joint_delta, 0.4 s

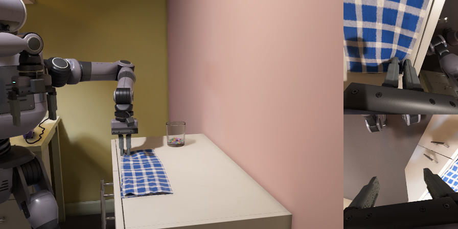R joints 108 7 -88 98 -72 91 -88, 340 23 1004, 0 0 -100, 0 100 0, 94. L joints 49 87 -68 129 -102 77 7, 298 370 816, 0 -1 -100, -58 -82 1, 14. Torso joints 328. Camera 1301 -401 1207, -69 70 -20, 72 70 -1

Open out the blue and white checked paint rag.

R500498500497500501499500 L500501502480511497477492
